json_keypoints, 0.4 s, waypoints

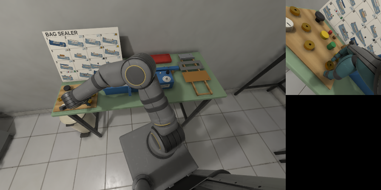R 436 276 800, 0 0 -100, 97 -22 0, 22, tips 13 15 105, 13 63 105, 5 36 63. Base. Head -25 57. Camera 3 130 1374, 49 -23 -84, -42 -91 0
{"arm": {"points": [436.2, 276.5, 919.5, 415.7, 280.9, 799.5, 456.2, 271.6, 799.5], "thumb": [12.9, 15.4, 104.5], "index": [12.8, 62.5, 105.0], "middle": [5.4, 36.5, 62.6]}, "base": [0.0, 0.0, 0.000], "head": [-0.436, 0.996]}

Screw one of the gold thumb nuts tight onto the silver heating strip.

{"arm": {"points": [436.2, 276.4, 919.5, 419.9, 279.9, 799.6, 452.0, 272.5, 799.5], "thumb": [12.9, 21.7, 104.5], "index": [12.9, 56.5, 105.0], "middle": [5.4, 36.5, 62.0]}, "base": [0.0, -0.1, 0.000]}
